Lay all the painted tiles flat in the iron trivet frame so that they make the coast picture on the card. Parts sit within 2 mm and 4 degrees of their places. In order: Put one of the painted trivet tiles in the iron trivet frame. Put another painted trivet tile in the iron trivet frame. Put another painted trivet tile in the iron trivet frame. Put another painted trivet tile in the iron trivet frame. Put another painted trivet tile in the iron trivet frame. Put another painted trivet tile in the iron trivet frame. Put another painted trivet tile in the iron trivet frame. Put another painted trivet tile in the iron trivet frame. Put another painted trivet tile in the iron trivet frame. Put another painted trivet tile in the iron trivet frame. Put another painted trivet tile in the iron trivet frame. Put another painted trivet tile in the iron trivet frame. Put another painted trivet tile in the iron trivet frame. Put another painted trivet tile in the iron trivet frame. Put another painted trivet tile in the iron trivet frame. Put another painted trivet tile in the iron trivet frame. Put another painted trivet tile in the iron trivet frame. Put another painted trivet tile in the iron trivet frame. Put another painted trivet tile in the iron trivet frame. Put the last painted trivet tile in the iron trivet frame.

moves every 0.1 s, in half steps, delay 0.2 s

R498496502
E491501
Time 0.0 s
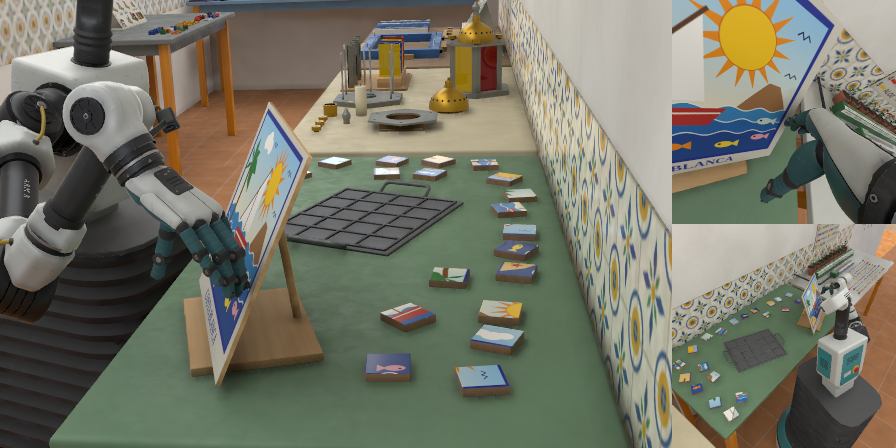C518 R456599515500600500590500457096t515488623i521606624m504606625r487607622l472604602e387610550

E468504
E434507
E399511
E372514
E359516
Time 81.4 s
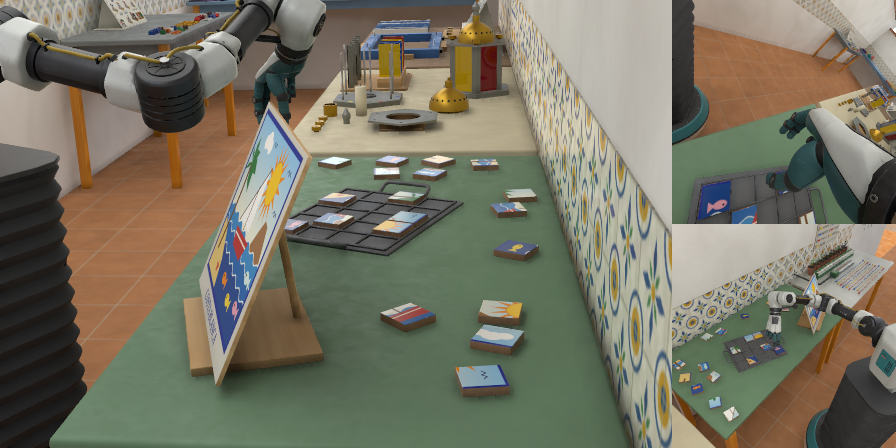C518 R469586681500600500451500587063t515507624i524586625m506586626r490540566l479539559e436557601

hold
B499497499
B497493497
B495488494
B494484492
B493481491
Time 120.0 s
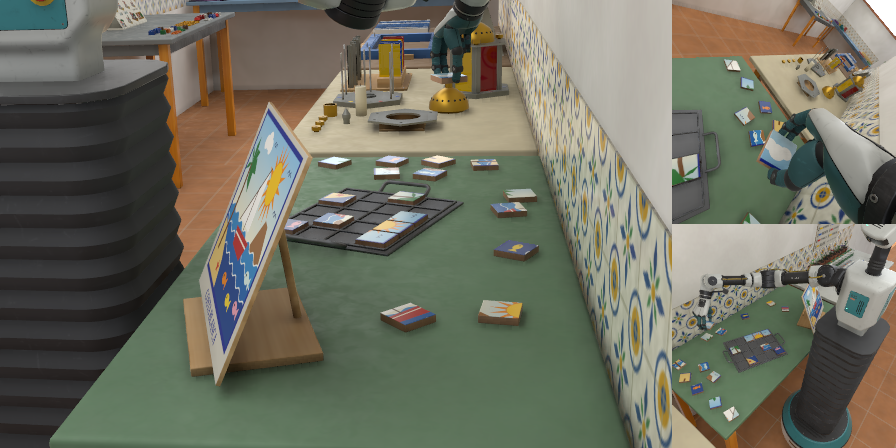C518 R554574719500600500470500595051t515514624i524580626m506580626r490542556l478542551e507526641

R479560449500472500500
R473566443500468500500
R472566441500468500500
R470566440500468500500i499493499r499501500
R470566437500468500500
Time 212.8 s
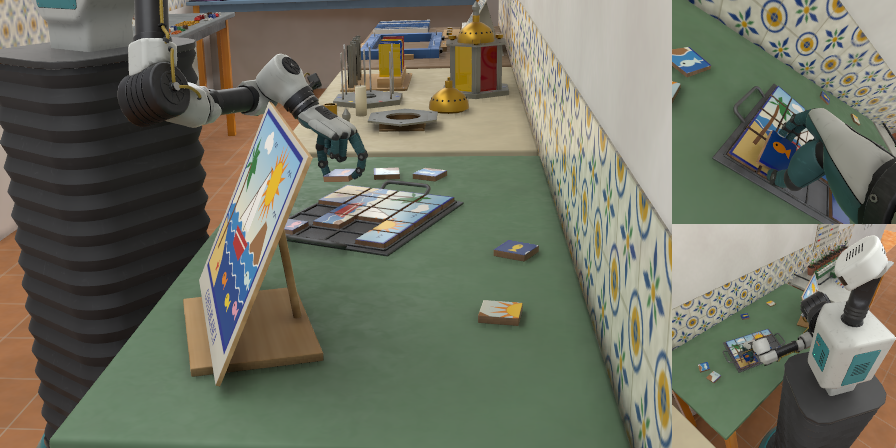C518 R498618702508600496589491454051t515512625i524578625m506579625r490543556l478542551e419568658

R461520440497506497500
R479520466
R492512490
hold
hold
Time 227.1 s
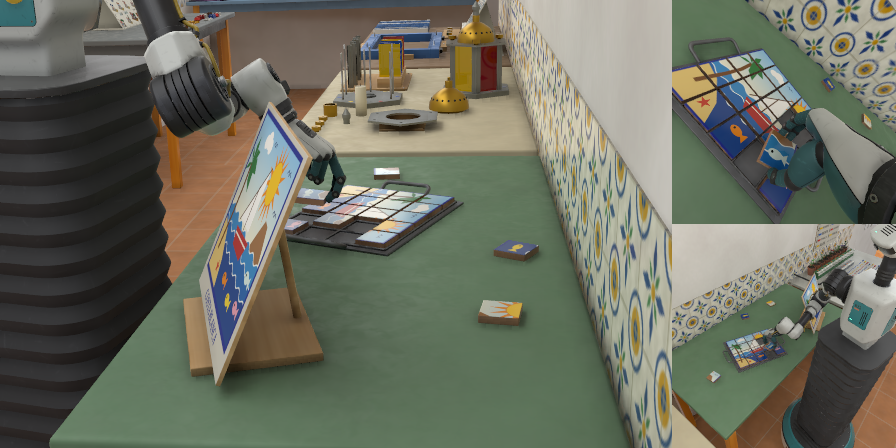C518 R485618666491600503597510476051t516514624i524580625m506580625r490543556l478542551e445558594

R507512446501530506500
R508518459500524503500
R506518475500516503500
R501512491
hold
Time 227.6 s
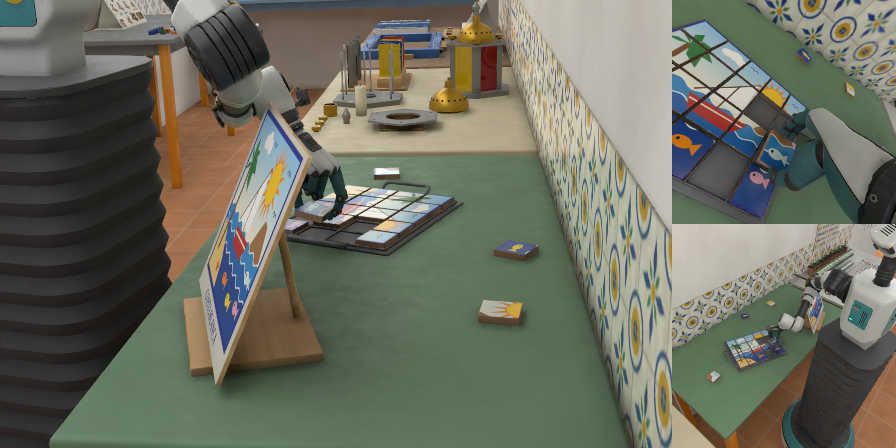C518 R487621652489599506587513453051t516514624i524580625m506580625r490543556l478542551e460540587

R498500503498500499500
R498498503
hold
hold
hold
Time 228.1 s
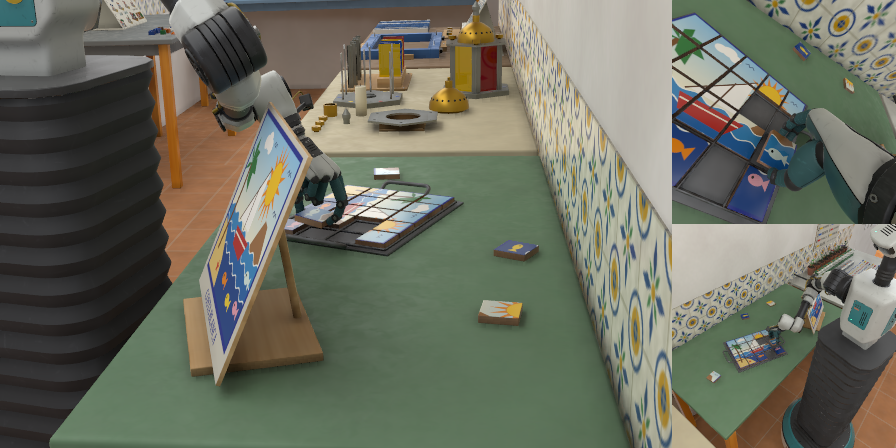C518 R487622651488599506586513451051t516514624i524580625m506580625r490543556l478542551e459541587

hold
R499498504
hold
R499498504
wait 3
R498510503497502500500
R498524503496502502500
R498524503496502502500
R498514503
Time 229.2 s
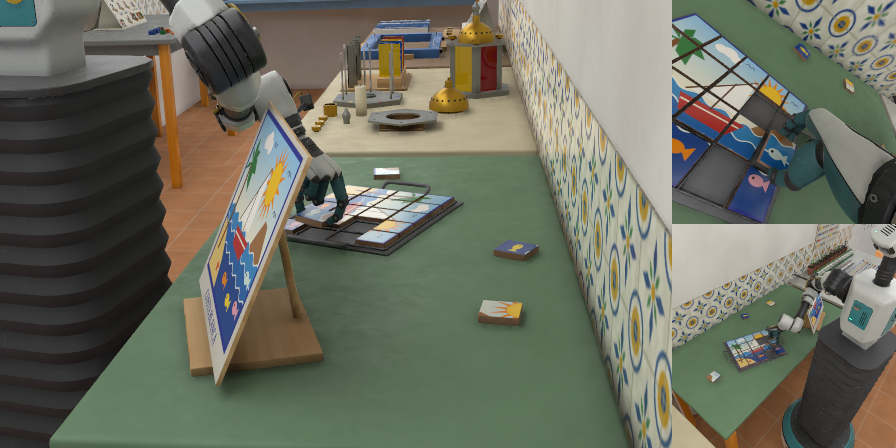C518 R488623651488599506586513451051t516514624i524580625m506580625r490543556l478542551e458542587

R498508503
R499504502t500510499i500495500m499495499
Rt500503500i500498500m500498500
Rt500499500i500501500m500501500
Rt500497500i500504500m500504500
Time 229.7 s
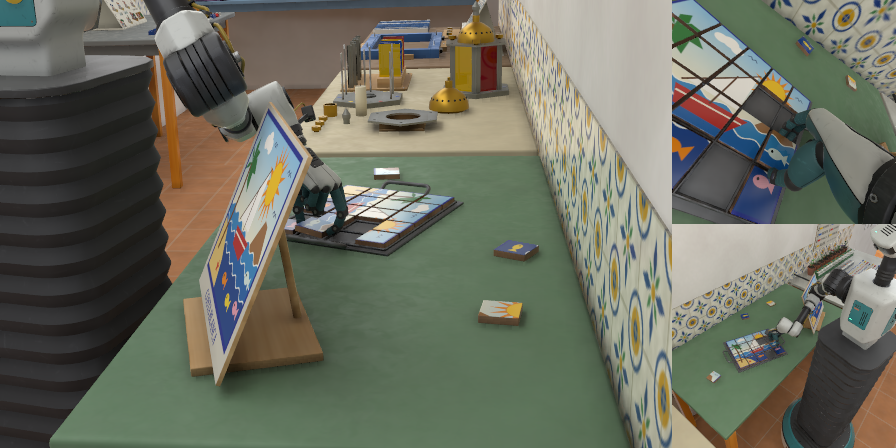C518 R487627651487599504586513450051t516514624i524580625m506580625r490543556l478542551e452549588

Rt500496500i500506500m500506500
Rt500495500m500506500r500499502l500499503
R498498503t500497500m500503501r500498506
Rr500499504l501498506
R498496503l500499503
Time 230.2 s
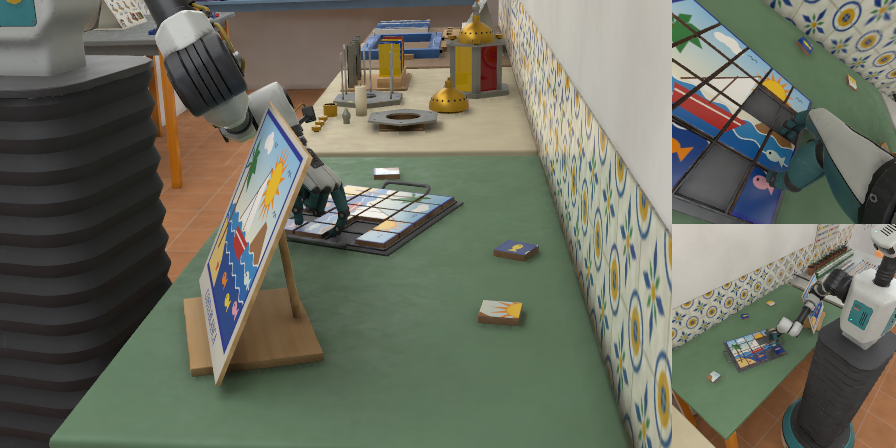C518 R488628651487599504586513450062t515509624i524586625m506586625r490542557l478541551e452549588

R498482506r500500502
R497466515l500500502
R492454541498498496500r500500502
R492454569497496493500r500500502
R509466590497496490500r500500502l501500502
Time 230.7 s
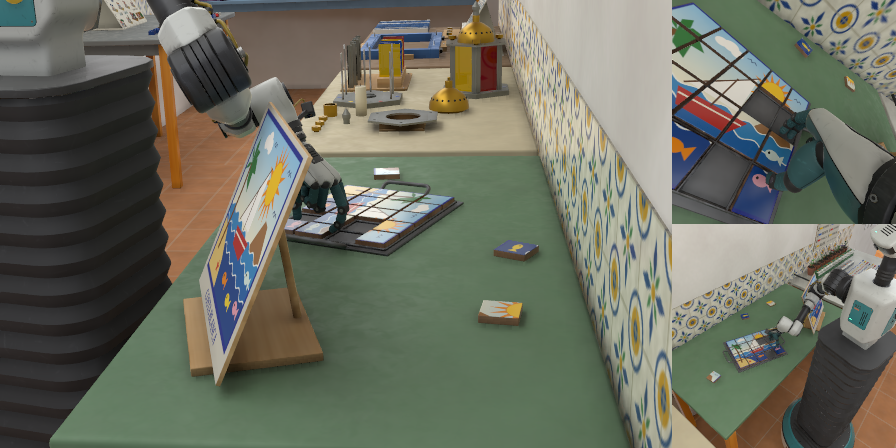C518 R487625652488599505586513450064t515507624i524586625m506587626r490541562l478540556e454547588

R532482595495494489500r500500502
R562494585495494489500
R582498564495494489500r500499501
R579498540497496490500r500499501
R558498522
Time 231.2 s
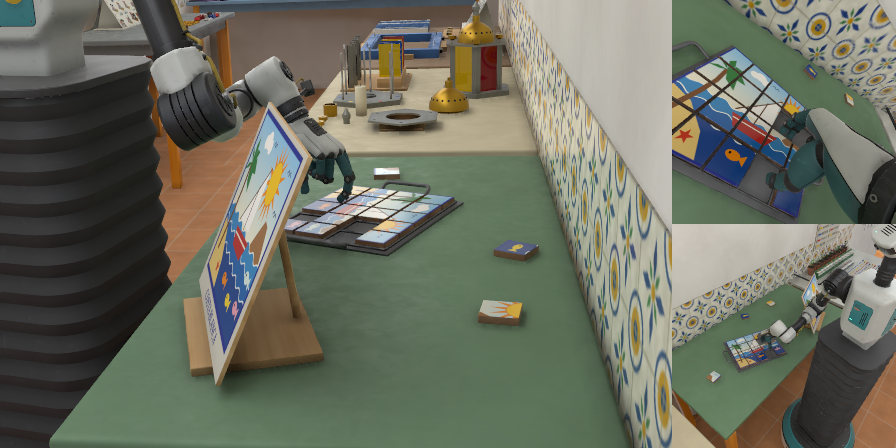C518 R493618672495600501588505453064t515507624i524586625m506587626r490541565l479539559e446567607

R551496515501500496500
R557496517501502496500
R582496520500504497500
R604498521500504500500
R616496510500506500500
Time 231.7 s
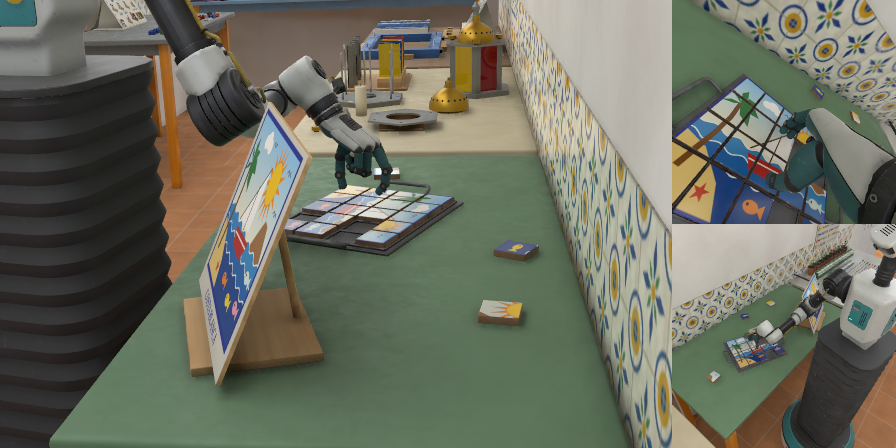C518 R510618679500600500589500454064t515507624i524586625m506587626r490540566l479539559e455566616

R617496496500506500500
R611496477501506498500
R607496459501506498500
R597496437500506497500
R585496421500506497500
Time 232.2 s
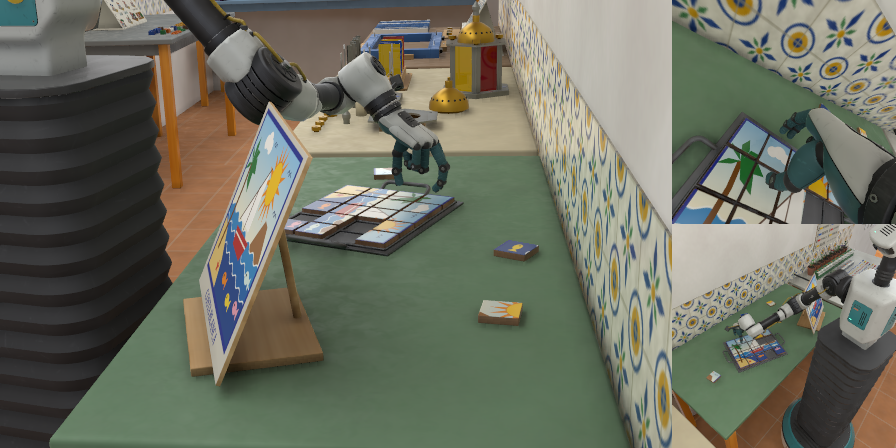C518 R538618680499600500587501450064t515507624i524586625m506587626r490540566l479539559e470560626

R572496407500506497500
R562496397500506500500
R550494390500506500500
R539494388
R531496386500504497500
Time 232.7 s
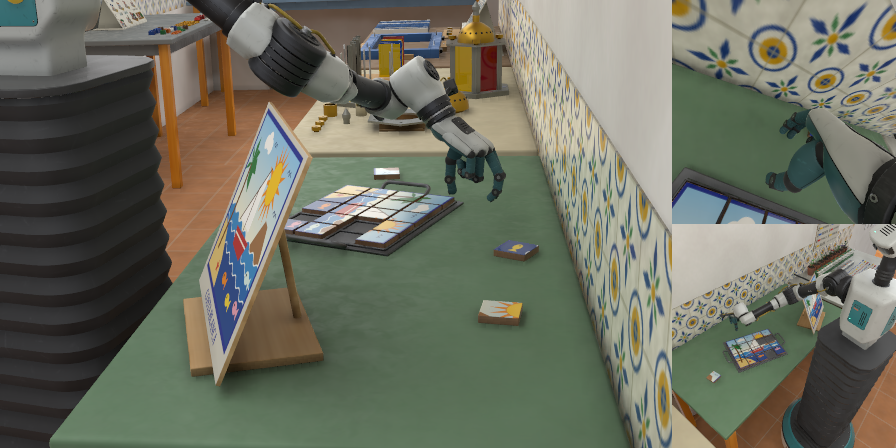C518 R560618660499600500584501446064t515507624i524586625m506587626r490540566l479539559e480547621

R526498386498506499500
R519504385
R514510392500504500500
R507518419
R503518455
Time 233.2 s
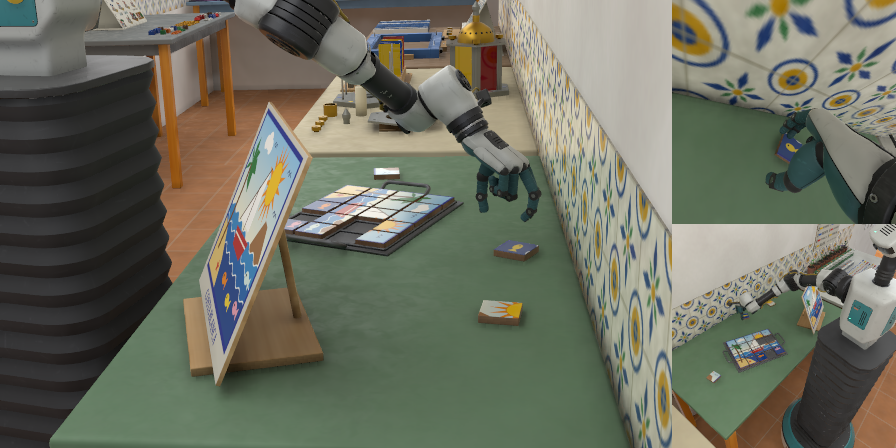C518 R569619632500600500582500442064t515507624i524586625m506587626r490540566l479539559e485532610

R496510485
R494502498
hold
hold
hold
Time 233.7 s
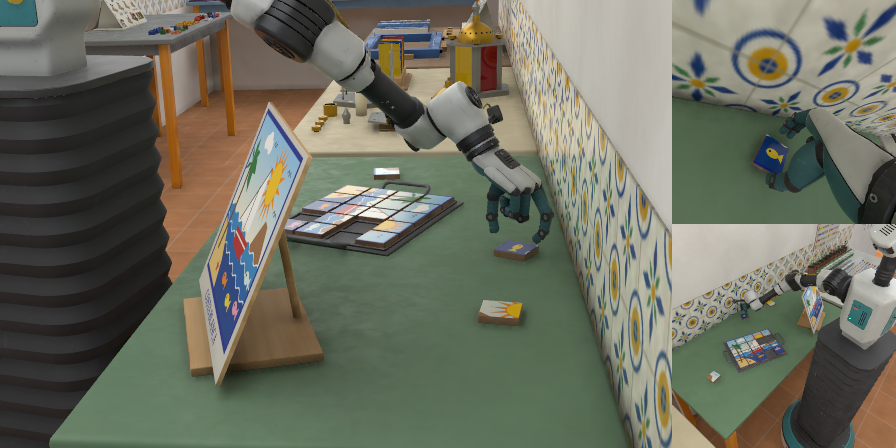C518 R571623620500600500581501442064t515507624i524586625m506587626r490540566l479539559e483534608

R497494500
R497496500
R497510500
R496526499
R494530501
R496524502498500499500t500505500i500495500m500495500
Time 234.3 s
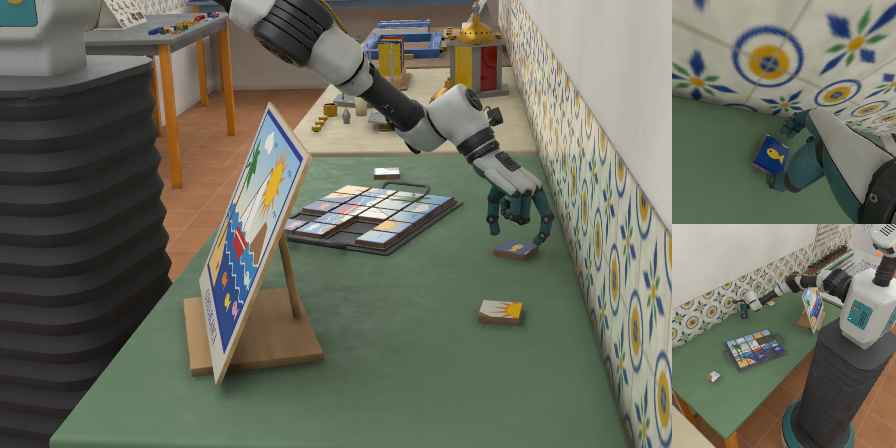C518 R571625619500600500581501442064t515507624i524586625m506587626r490540566l479539559e482536609

R496510502
Rt500505500i500495500m500495500
Rt499504500i500495500m500495500
Rt499504500i500495500m500495500
Rt500503500i500499500m500498499
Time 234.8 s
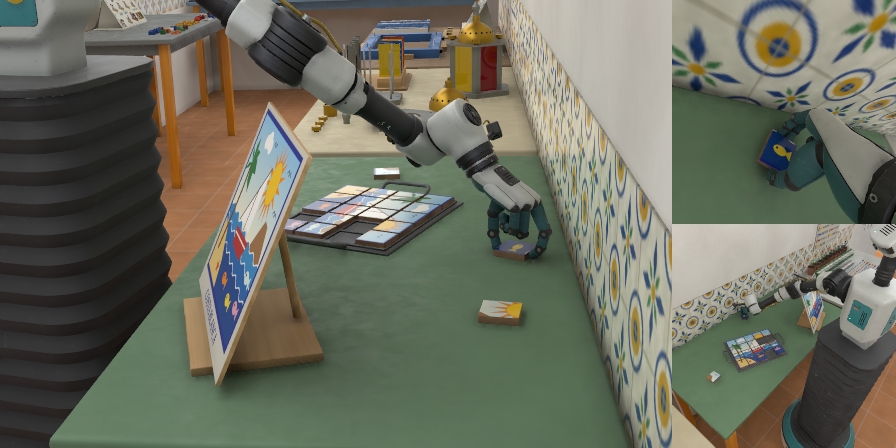C518 R571630619500600500581500442054t516512624i524581625m506582626r490540566l479539559e480544614

Rt501509500i499498500m500497499r500500498l500500498
Rt501514498i499496499m500495498r500500497
R498492503r500500497l501500497
R498476503t501514498i500492499m500492498r500500497
R497458508m500492499r500500497l501501498
R495442531r500500497l500500498
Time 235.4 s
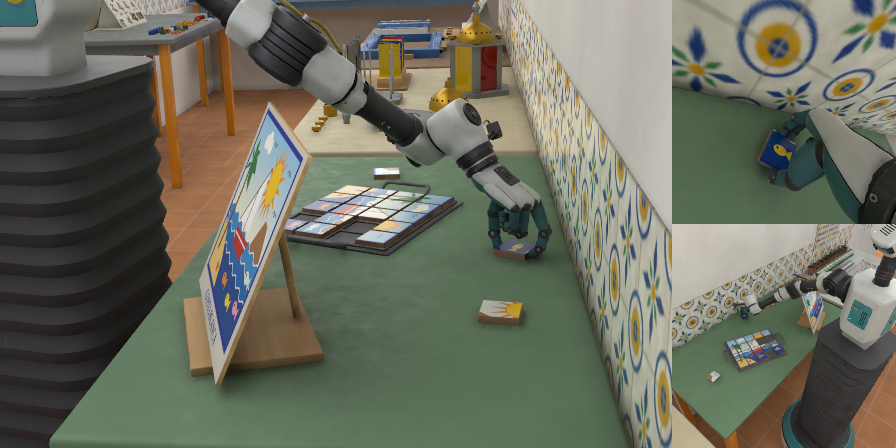C518 R571630620500600500581500442051t515514624i524580625m506580625r490540563l479539557e480544614

R489440563r500500497l500500498
R484452594498500499500
R477466614498498499500r500501497l500501498
R472484623498498499500
R468492623500496497500
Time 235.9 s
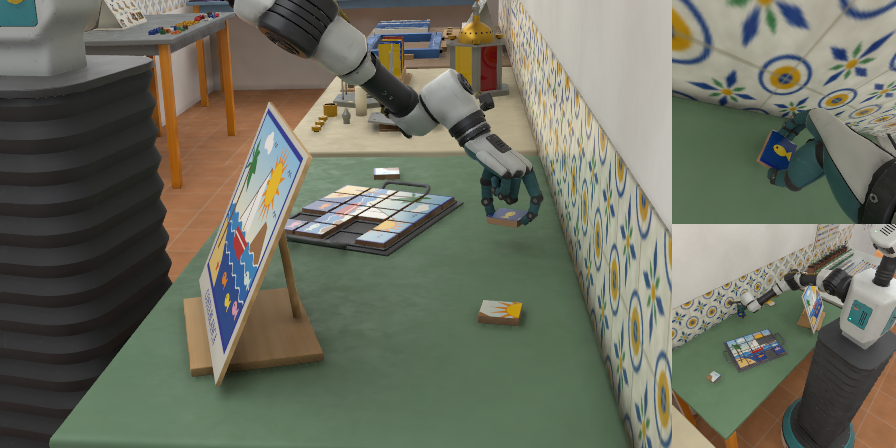C518 R569619633501600499581499442051t515514624i524580625m507580625r490540559l479540554e484532610

R461496622500498497500r499501499l500501499
R454496618497496498500
R444496615497496498500
R434498608498496496500r500502499l500500499
R421498596
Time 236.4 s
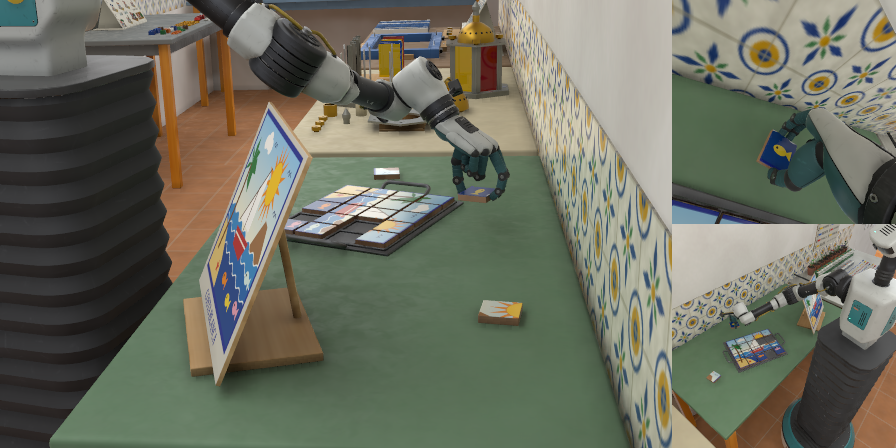C518 R559618663503600497583496444051t515514624i524580625m507580625r490541557l478542552e479549622

R409498585498498496500
R396496568498496496500
R386498551498496496500
R378498528497496498500
R374500510497496498500
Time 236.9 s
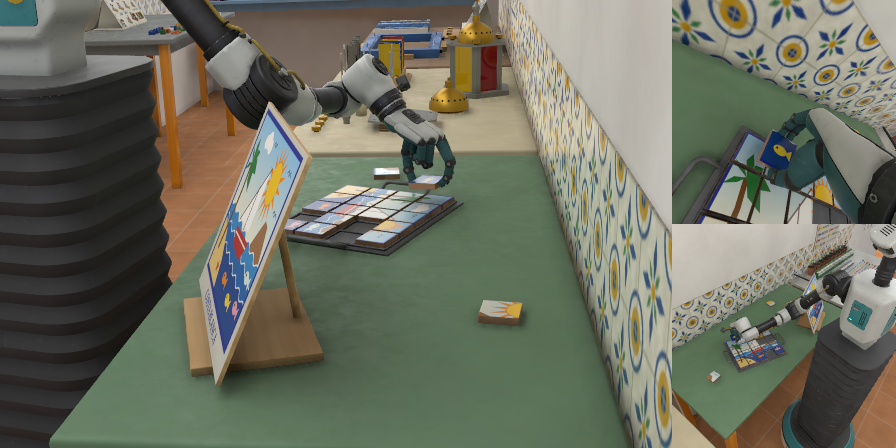C518 R537617685507600496584492446051t515514624i524580625m507580625r490543556l478542551e467564634

R373498494
R375500481498498499500
R377500468498496499500
R381502460498496499500
R385506454500498497500
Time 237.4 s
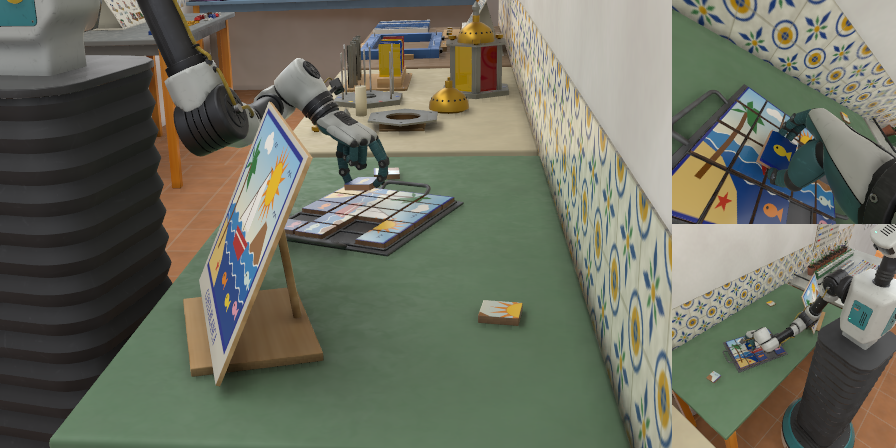C518 R506617684509599494585489449051t515514624i524580625m507580625r490543556l478542551e447574629

R391514453498498499500
R421520462498498499500
R454520479t502514499
R483514493
hold
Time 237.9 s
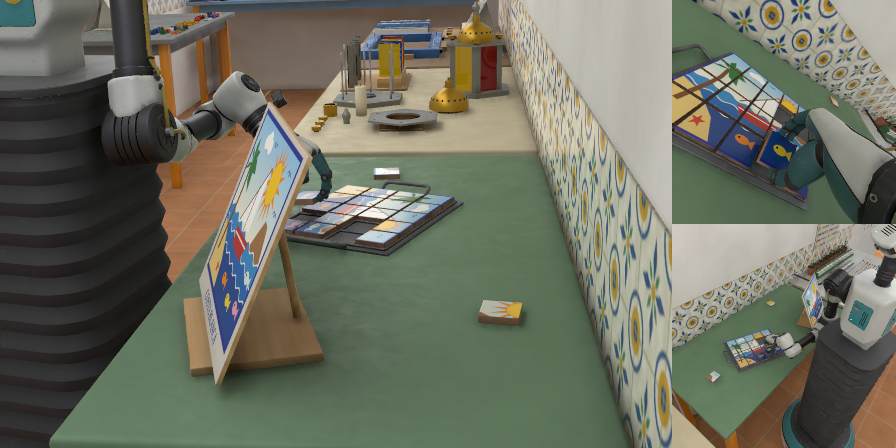C518 R482621673512599494586487451051t515514624i524580625m507580625r490543556l478542551e420577617

hold
hold
R498496503
hold
R498498503
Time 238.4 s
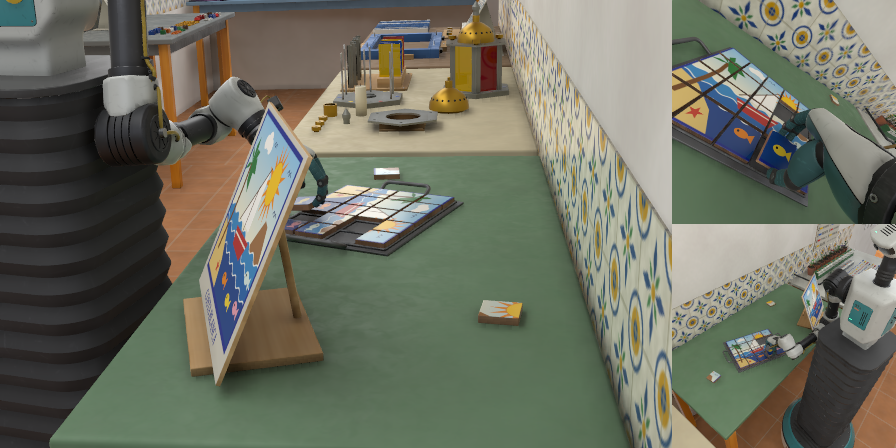C518 R481622672511599494586487451051t516513625i524580625m507579625r490543556l478542551e417576616

R499512502497498500500
R500524500
R500524500499498502500
R499514502
R499506502
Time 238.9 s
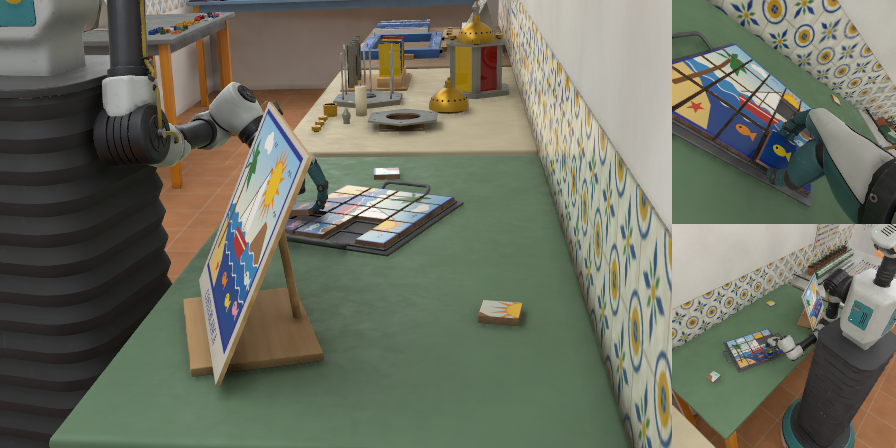C518 R481625672511599493587487452051t516513625i524580625m507579625r490543556l478542551e417577617

R499504502t500511499i499495500m500495499
Rt500504500i500498500m500498500
Rt500499500i500501500m500501500
Rt500497500i500503500m500503500
Rt500495500i500505500m500505500
